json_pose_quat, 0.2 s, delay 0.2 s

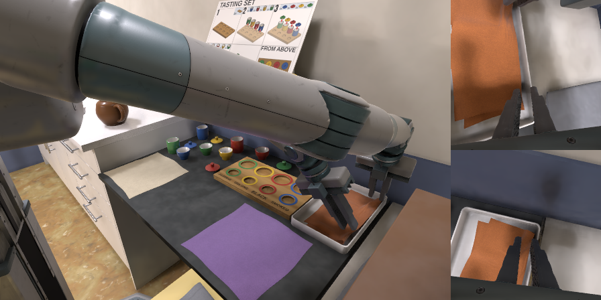R 854 -206 835, 32 17 -93, 40 -92 -3, 18. L 680 -256 833, 39 -36 -85, 27 -83 48, 18. Base. Camera 183 -604 1331, 36 81 -45, 90 -43 -4
{"right": {"position": [0.854, -0.206, 0.835], "rotation": [0.053, -0.963, -0.197, -0.178], "gripper": 0.018}, "left": {"position": [0.680, -0.256, 0.833], "rotation": [0.224, 0.944, 0.181, 0.164], "gripper": 0.018}, "base": [0.000, 0.000, 0.000]}

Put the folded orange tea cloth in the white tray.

{"right": {"position": [0.853, -0.203, 0.858], "rotation": [0.054, -0.963, -0.198, -0.177]}, "left": {"position": [0.679, -0.252, 0.857], "rotation": [0.231, 0.941, 0.182, 0.165]}, "base": [0.000, 0.000, -0.001]}
